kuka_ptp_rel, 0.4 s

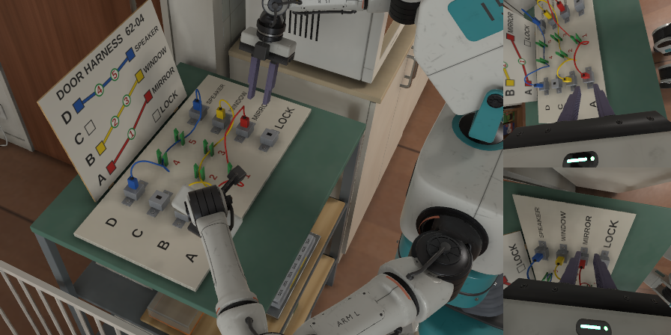R joints 99 29 -105 57 -65 78 -68, 609 -190 95, 2 25 -97, -100 -5 -3, 32. L joints 90 66 -89 110 -84 60 -48, 505 216 112, 32 -41 -85, -95 -6 -32, 32. Torso joints 320. Base. Camera 46 829 1144, 33 -57 -75, -87 -50 0

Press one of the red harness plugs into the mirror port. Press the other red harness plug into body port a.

R: PTP_REL {A1 5.54, A2 -0.10, A3 -5.13, A4 10.14, A5 -9.18, A6 0.74, A7 10.71}
L: PTP_REL {A1 0.35, A2 10.15, A3 -0.08, A4 17.44, A5 -19.30, A6 -5.82, A7 10.31}
